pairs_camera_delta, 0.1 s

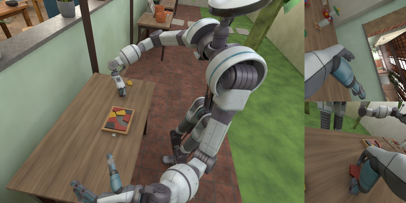R -268 -65 1416, -7 74 67, 45 62 -64, 32, tips 24 22 136, 24 94 138, 9 55 93. L -213 251 589, -65 -64 41, 76 -57 32, 119, tips 21 13 152, 30 -130 154, 6 -130 154. Base. Camera 949, 9 -73 -68

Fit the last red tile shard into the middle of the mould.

R: position x=+0 y=+0 z=+0 grip=-2 thumb thumb_x=+1 thumb_y=+2 thumb_z=-3 index index_x=+1 index_y=-2 index_z=-3 middle middle_x=+0 middle_y=+0 middle_z=+0 | L: position x=+0 y=+1 z=+0 | base forward=+0 left=+0 turn_left=+0.0
